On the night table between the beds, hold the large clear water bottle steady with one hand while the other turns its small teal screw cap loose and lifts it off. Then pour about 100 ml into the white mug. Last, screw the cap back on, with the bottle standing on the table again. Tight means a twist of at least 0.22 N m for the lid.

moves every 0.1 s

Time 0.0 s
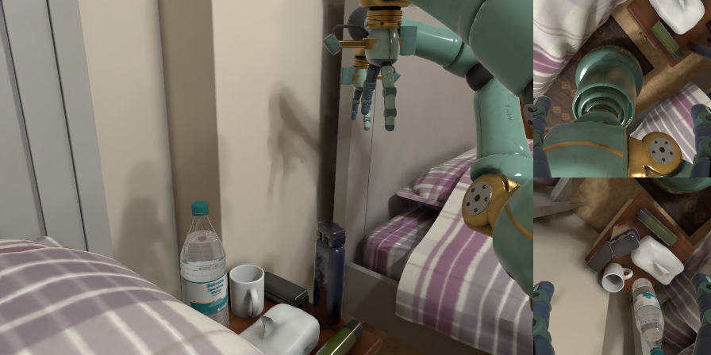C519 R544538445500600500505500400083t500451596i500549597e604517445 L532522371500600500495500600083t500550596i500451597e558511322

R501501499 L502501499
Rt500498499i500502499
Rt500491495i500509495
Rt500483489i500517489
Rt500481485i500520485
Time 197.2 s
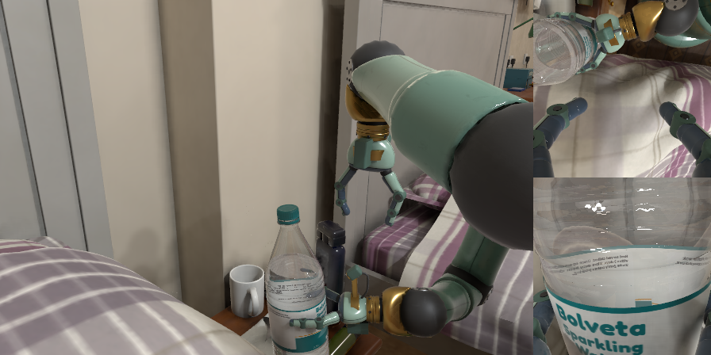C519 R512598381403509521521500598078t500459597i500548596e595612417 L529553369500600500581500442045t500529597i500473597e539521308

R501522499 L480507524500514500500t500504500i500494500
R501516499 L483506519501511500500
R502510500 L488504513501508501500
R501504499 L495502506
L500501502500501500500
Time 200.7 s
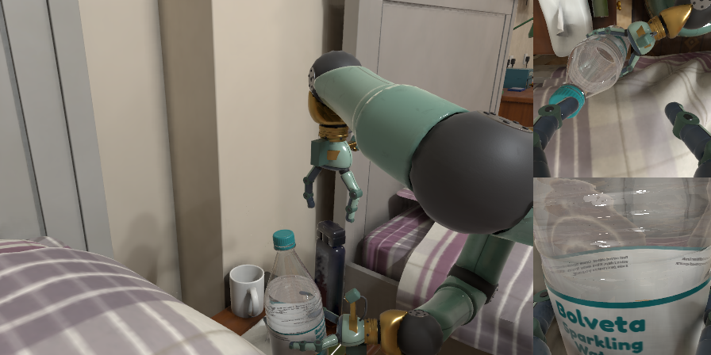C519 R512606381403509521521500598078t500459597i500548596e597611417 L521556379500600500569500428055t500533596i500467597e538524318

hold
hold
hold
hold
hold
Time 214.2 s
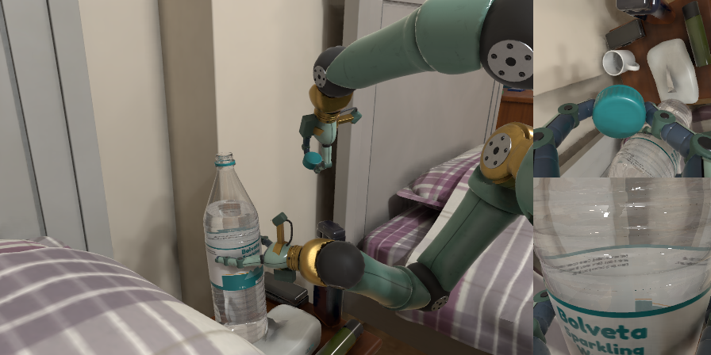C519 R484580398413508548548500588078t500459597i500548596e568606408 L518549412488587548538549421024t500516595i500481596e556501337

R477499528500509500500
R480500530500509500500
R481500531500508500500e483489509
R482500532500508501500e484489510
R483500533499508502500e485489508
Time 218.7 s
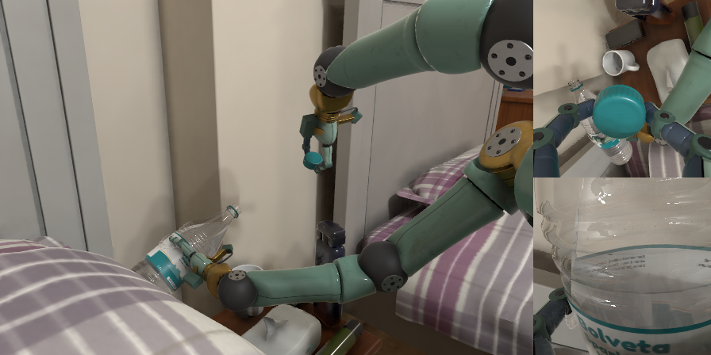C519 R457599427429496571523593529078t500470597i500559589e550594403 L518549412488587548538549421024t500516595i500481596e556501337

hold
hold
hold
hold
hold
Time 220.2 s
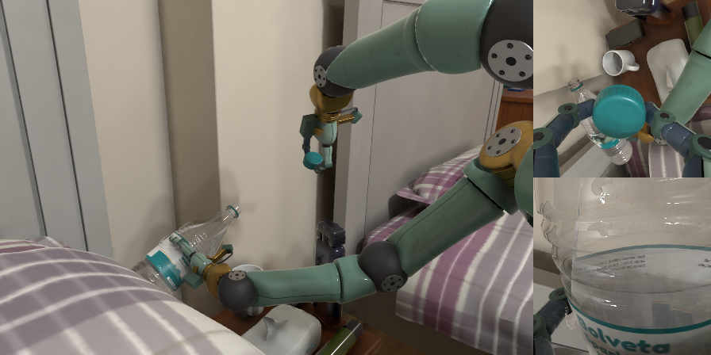C519 R457599427430496571523593529078t500470597i500559589e550594403 L518549412488587548538549421024t500516595i500481596e556501337

hold
hold
hold
hold
hold
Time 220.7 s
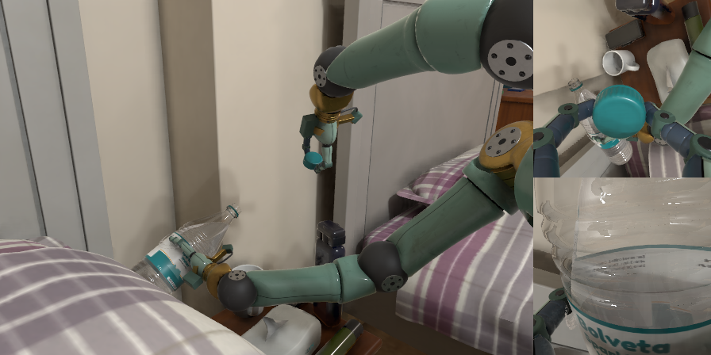C519 R457599427429496571523593529078t500470597i500559589e550594403 L518549412488587548538549421024t500516595i500481596e556501337

hold
hold
hold
hold
hold
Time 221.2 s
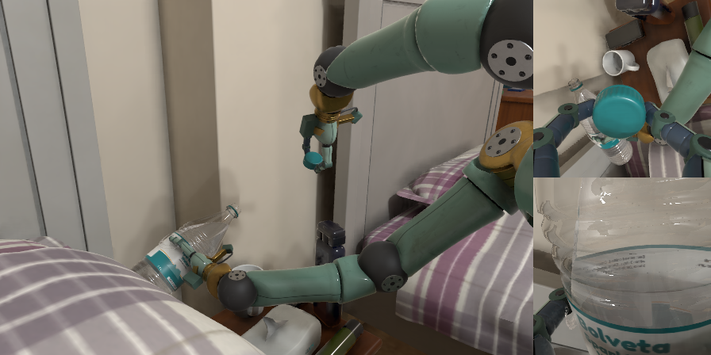C519 R457599427429496571523593529078t500470597i500559589e550594403 L518549412488587548538549421024t500516595i500481596e556501337

hold
hold
hold
hold
hold
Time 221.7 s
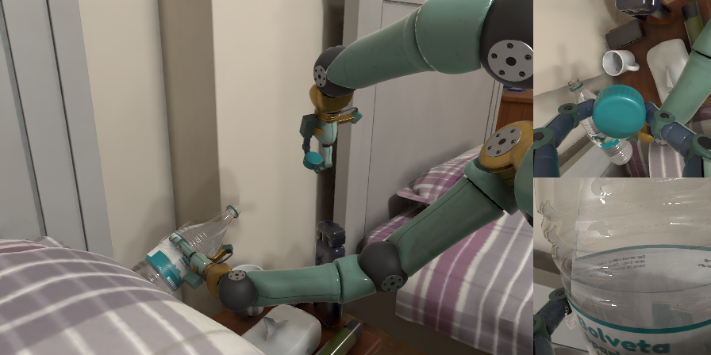C519 R457599427430496571523593529078t500470597i500559589e550594403 L518549412488587548538549421024t500516595i500481596e556501337

hold
hold
hold
hold
hold
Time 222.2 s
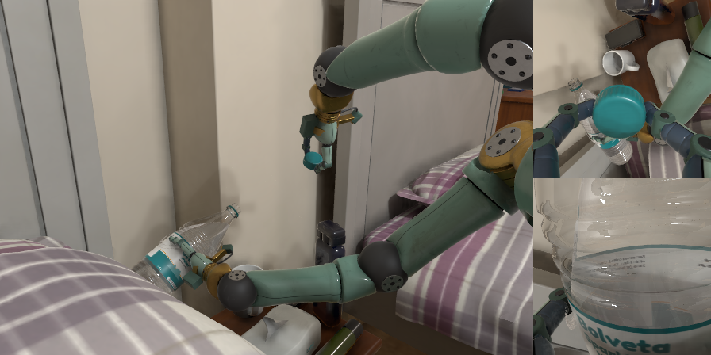C519 R457599427430496571523593529078t500470597i500559589e550594403 L518549412488587548538549421024t500516595i500481596e556501337

hold
hold
hold
hold
hold
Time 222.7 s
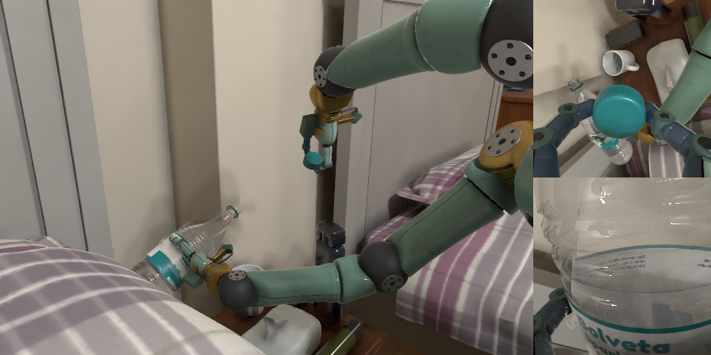C519 R457599427430496571523593529078t500470597i500559589e550594403 L518549412488587548538549421024t500516595i500481596e556501337

hold
hold
hold
hold
hold
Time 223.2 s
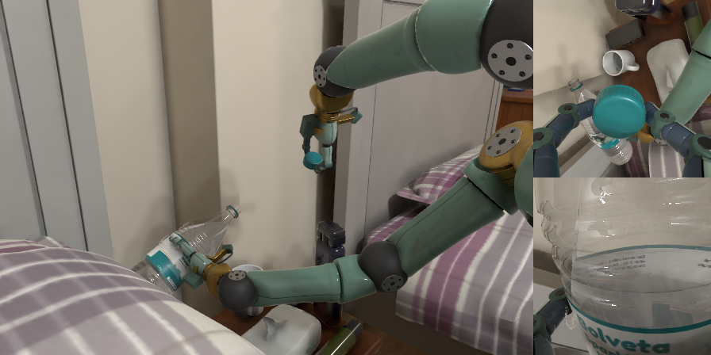C519 R457599427429496571523593529078t500470597i500559589e550594403 L518549412488587548538549421024t500516595i500481596e556501337

hold
hold
hold
hold
hold
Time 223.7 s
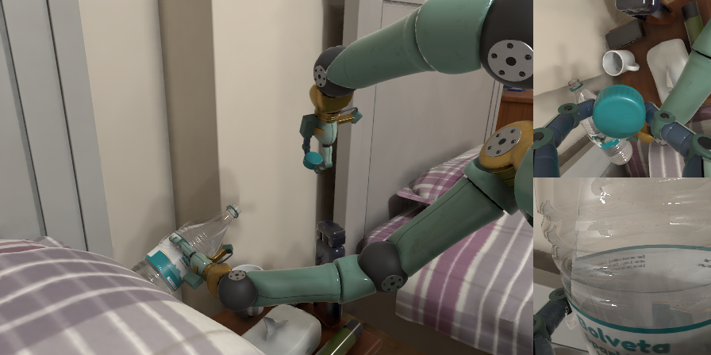C519 R457599427430496571523593529078t500470597i500559589e550594403 L518549412488587548538549421024t500516595i500481596e556501337

hold
hold
hold
hold
hold
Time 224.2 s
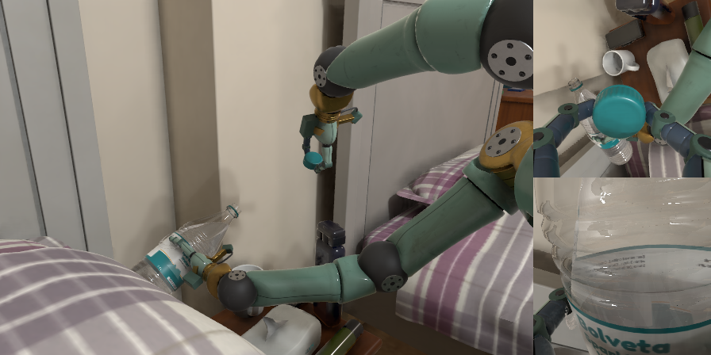C519 R457599427430496571523593529078t500470597i500559589e550594403 L518549412488587548538549421024t500516595i500481596e556501337

hold
hold
hold
hold
hold
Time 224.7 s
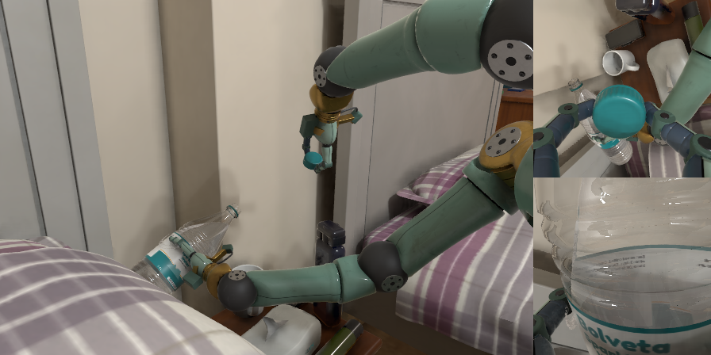C519 R457599427429496571523593529078t500470597i500559589e550594403 L518549412488587548538549421024t500516595i500481596e556501337

hold
hold
hold
hold
hold
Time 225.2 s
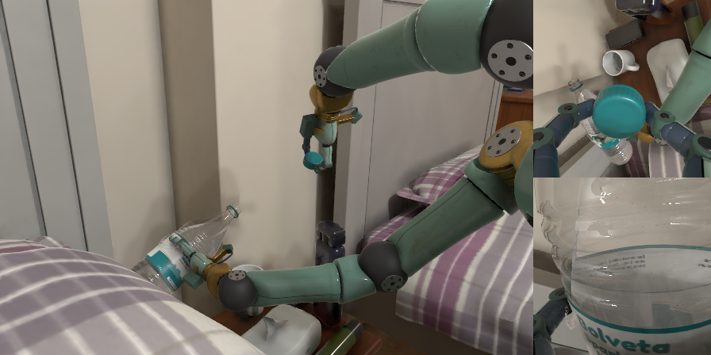C519 R457599427429496571523593529078t500470597i500559589e550594403 L518549412488587548538549421024t500516595i500481596e556501337

hold
hold
hold
hold
hold
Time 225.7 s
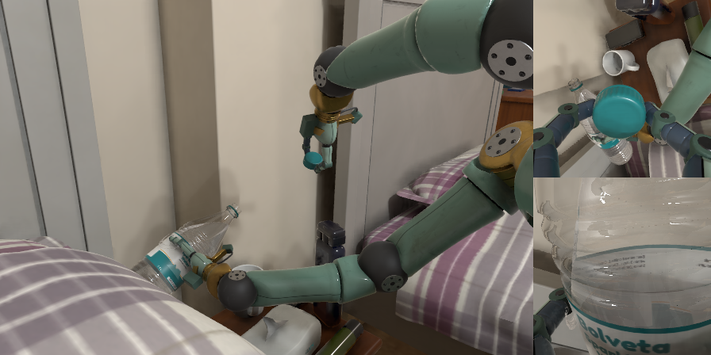C519 R457599427430496571523593529078t500470597i500559589e550594403 L518549412488587548538549421024t500516595i500481596e556501337

hold
R501498499499501503500
R500500499498501504500
R500501499497501504500
R501502499497501504500t500536487i500423492
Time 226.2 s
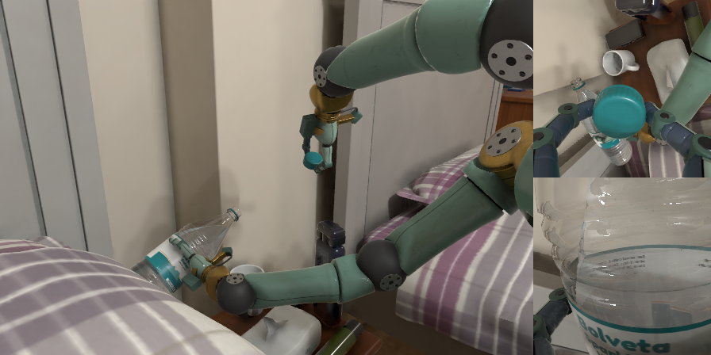C519 R456600427431495572521594527078t500470597i500559589e549593403 L518549412488587548538549421024t500516595i500481596e556501337

R500502498497501505500
R500502498497501506500
R500500498497501506500
R500498498497501505500
R501497499497501505500
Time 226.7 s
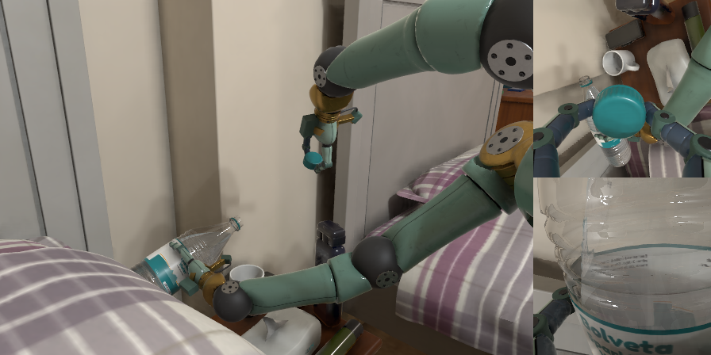C519 R456601427432493573515596523078t500472598i500561588e547591401 L518549412488587548538549421024t500516595i500481596e556501337

R501498499497501505500
R501497499497500505500
R501496499498500505500
R501496500498500505500
R501495500498500505500
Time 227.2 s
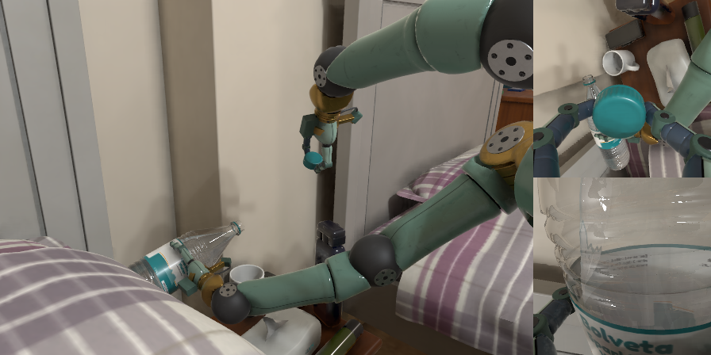C519 R456601427433491574509598519078t500472598i500561588e546589401 L518549412488587548538549421024t500516595i500481596e556501337

R501495500498500504500
R501496499498500503500
R502496499498500503500
hold
R501497500499500503500
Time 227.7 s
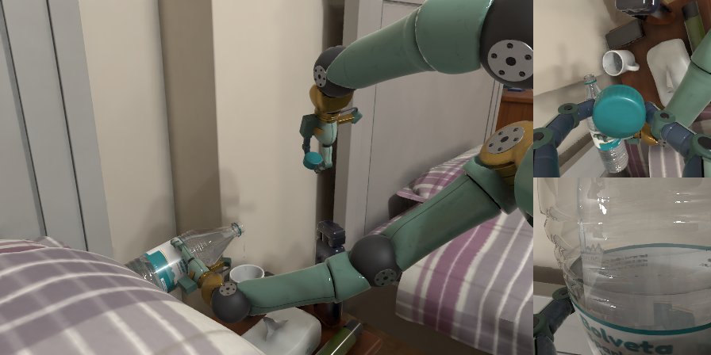C519 R456600426433491574506598517078t500472598i500561588e546590401 L518549412488587548538549421024t500516595i500481596e556501337

R501497500
hold
R502497499499500502500
hold
hold
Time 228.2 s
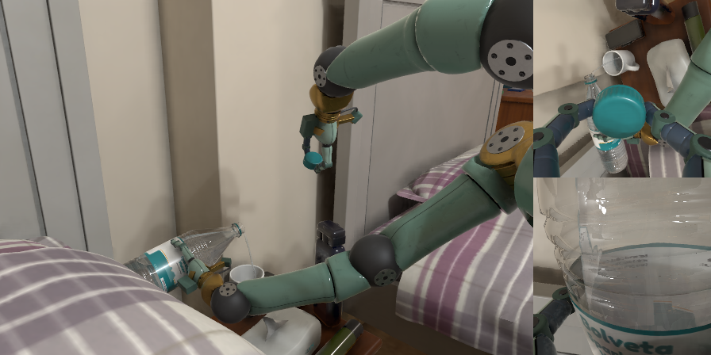C519 R456600427434490574505598517078t500472598i500561588e546590401 L518549412488587548538549421024t500516595i500481596e556501337

hold
hold
R501497500499500503500
hold
R501497500500500501500
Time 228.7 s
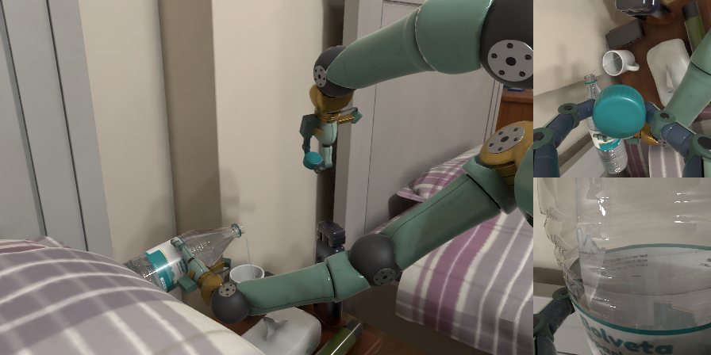C519 R456600427434490574504598517078t500472598i500561588e545589401 L518549412488587548538549421024t500516595i500481596e556501337

R501498499500500499500
R501499499501500498500
R502500500501500498500
R502499500501500498500
R502498500501500498500
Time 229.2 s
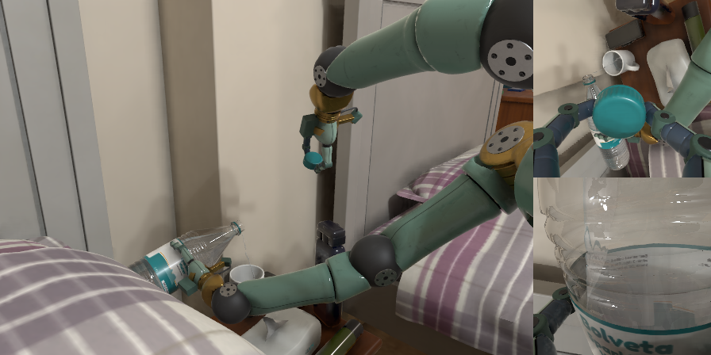C519 R456601427433492574510597520078t500472598i500561588e546590401 L518549412488587548538549421024t500516595i500481596e556501337

R501498500501500498500
R501498500501500499500
R501497499500500500500
R502497499500500500500
hold
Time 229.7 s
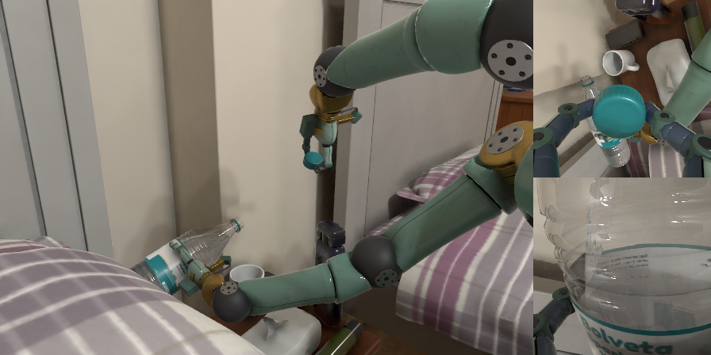C519 R456602427433493574515596523078t500472598i500561588e546590401 L518549412488587548538549421024t500516595i500481596e556501337

hold
hold
R501497500
hold
hold
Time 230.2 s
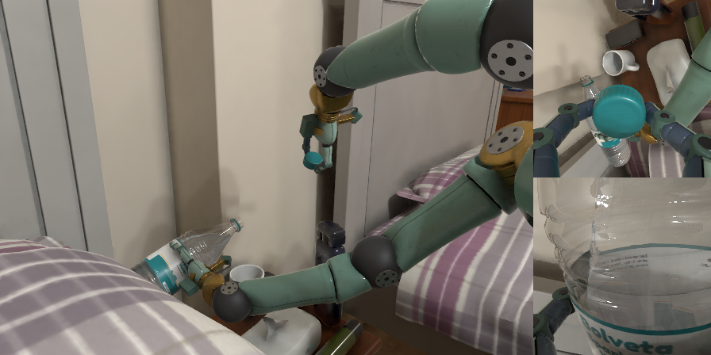C519 R456602427433493574515596523078t500472598i500561588e546590401 L518549412488587548538549421024t500516595i500481596e556501337

hold
hold
hold
hold
hold
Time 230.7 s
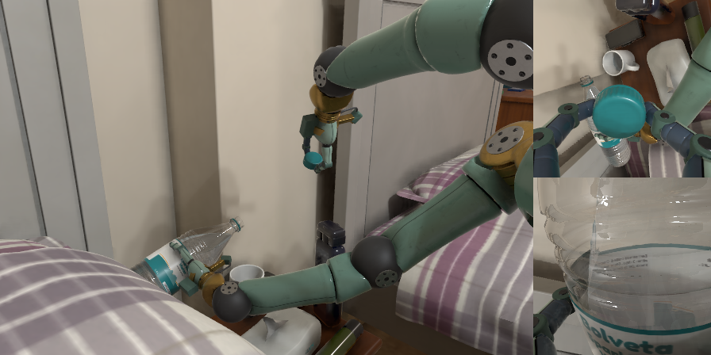C519 R456602427433493574515596523078t500472598i500561588e546590401 L518549412488587548538549421024t500516595i500481596e556501337

hold
hold
hold
hold
hold
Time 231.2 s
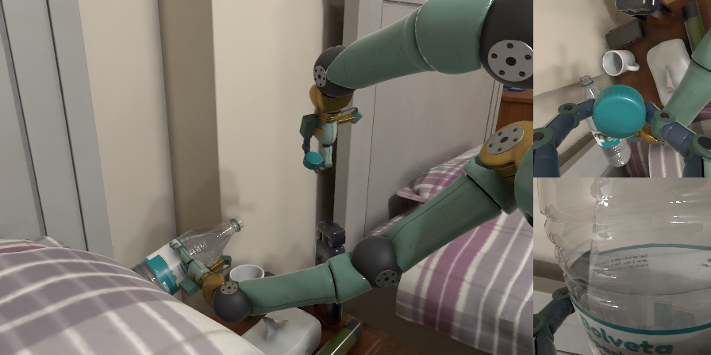C519 R456602427433493574515596523078t500472598i500561588e546590401 L518549412488587548538549421024t500516595i500481596e556501337

hold
hold
hold
hold
hold
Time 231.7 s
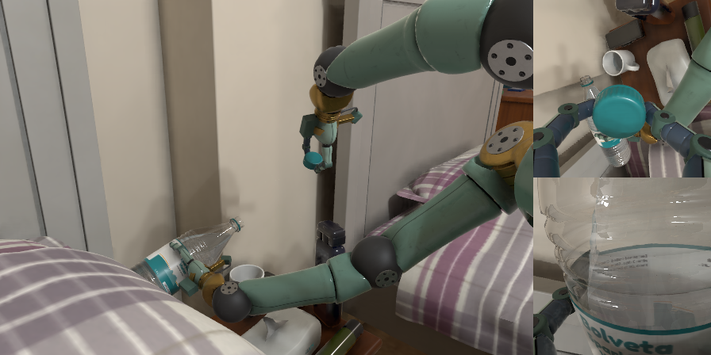C519 R456602427433493574515596523078t500472598i500561588e546590401 L518549412488587548538549421024t500516595i500481596e556501337

hold
hold
hold
hold
hold
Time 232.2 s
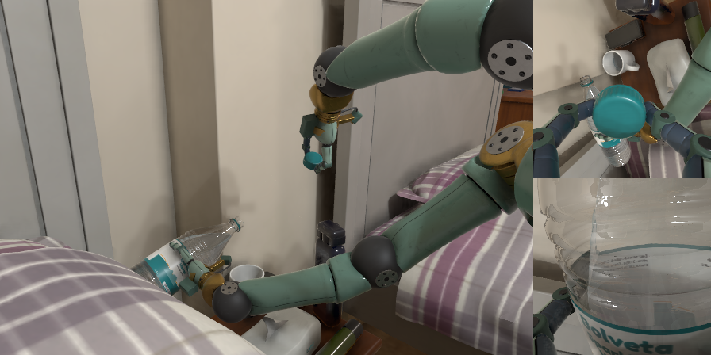C519 R456602427433493574515596523078t500472598i500561588e546590401 L518549412488587548538549421024t500516595i500481596e556501337

hold
hold
hold
hold
hold
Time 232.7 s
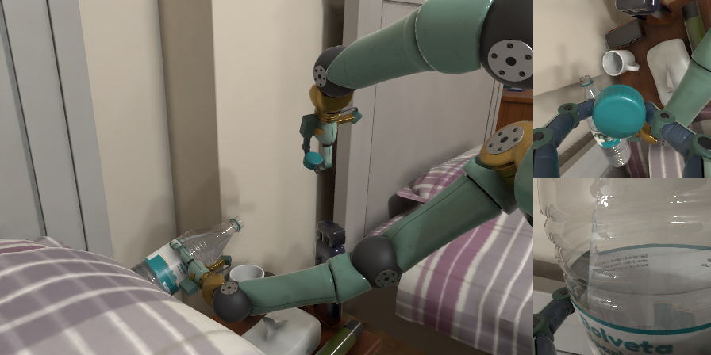C519 R456602427433493574515596523078t500472598i500561588e546590401 L518549412488587548538549421024t500516595i500481596e556501337

hold
hold
hold
hold
hold
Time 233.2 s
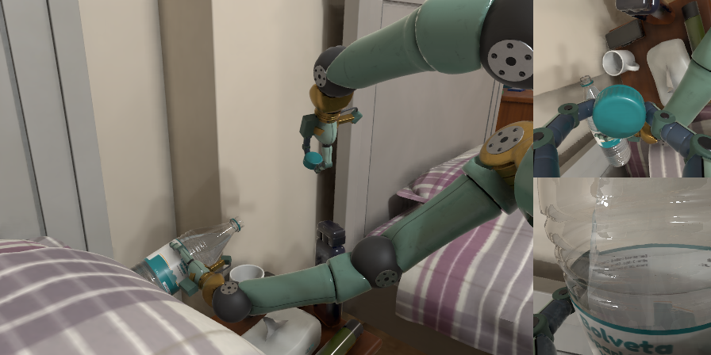C519 R456602427433493574515596523078t500472598i500561588e546590401 L518549412488587548538549421024t500516595i500481596e556501337

hold
hold
hold
hold
hold
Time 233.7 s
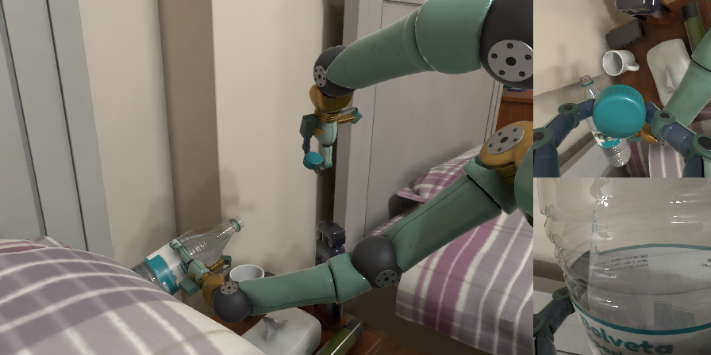C519 R456602427433493574515596523078t500472598i500561588e546590401 L518549412488587548538549421024t500516595i500481596e556501337

hold
hold
hold
hold
hold
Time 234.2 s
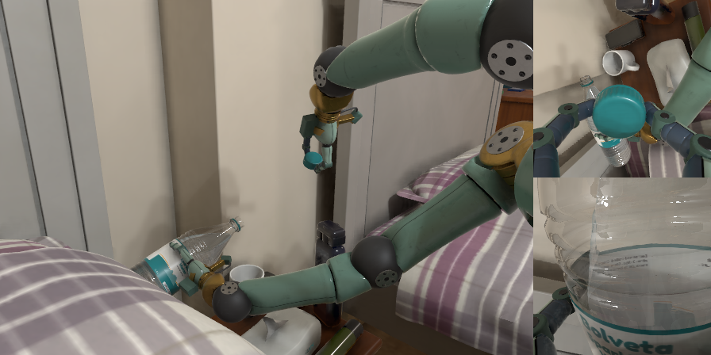C519 R456602427433493574515596523078t500472598i500561588e546590401 L518549412488587548538549421024t500516595i500481596e556501337

hold
hold
R502494500501500500500
R503491500502500498500
R503489501503500496500
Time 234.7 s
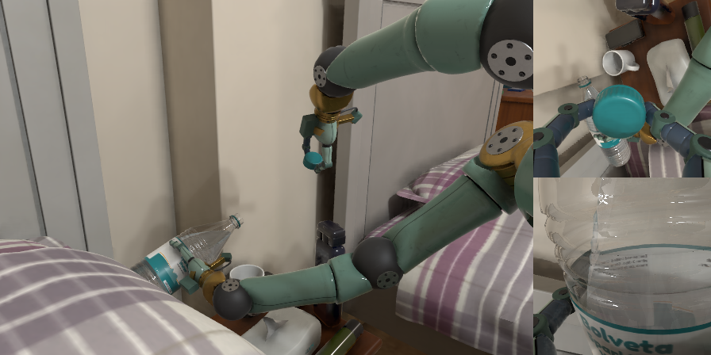C519 R456600427432493573518595525078t500472598i500561588e547591401 L518549412488587548538549421024t500516595i500481596e556501337

R504487502505500495500e503503507
R504485502506499494500e504503508
R504485502507499493500
R504484503507499492500
R505486503508499491500
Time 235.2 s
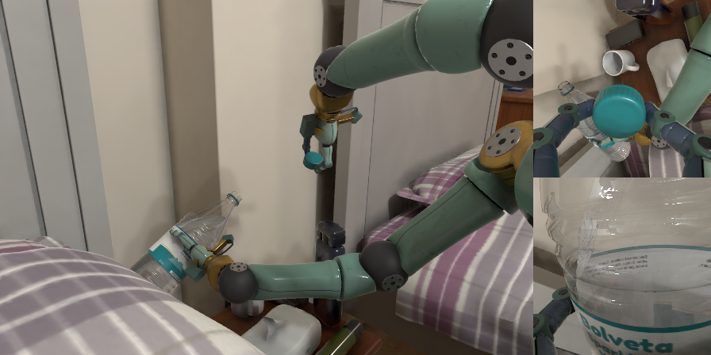C519 R458594429431495572532587537078t500472598i500561588e551595404 L518549412488587548538549421024t500516595i500481596e556501337

R505486503508499491500
R504488504508499490500
R504489504509499490500
R505491504509499490500
R506492504508499490500
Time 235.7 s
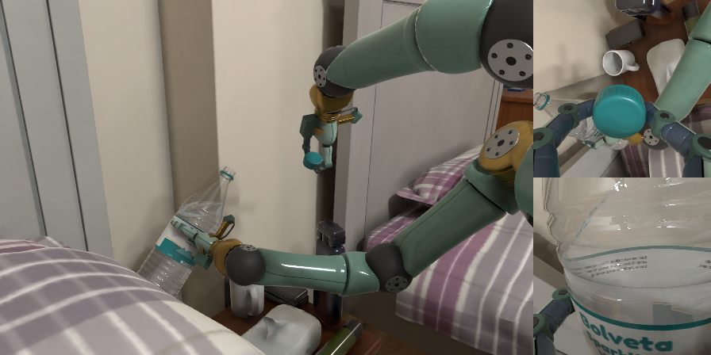C519 R460589431428498570548570552078t500472598i500561588e554597407 L518549412488587548538549421024t500516595i500481596e556501337

R506493504508499490500
R506494503509499490500
R506494502509499490500
R507493500509499490500
R507493499509499489500
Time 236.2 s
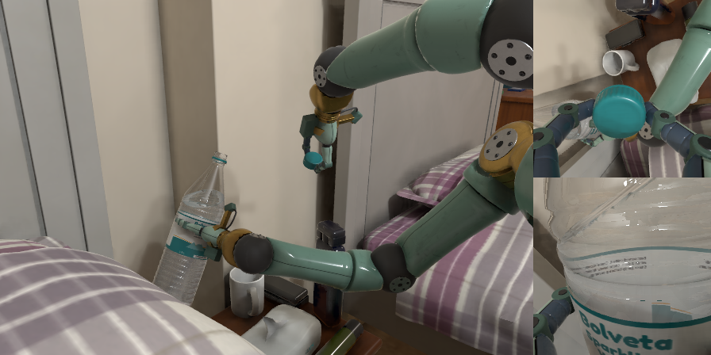C519 R463587433427501568560549563078t500472598i500560588e556599410 L518549412488587548538549421024t500516595i500481596e556501337

R507493497509499489500
R507493495509499489500e500499507
R507493493509499489500
R506492492509499489500
R505491490509499490500
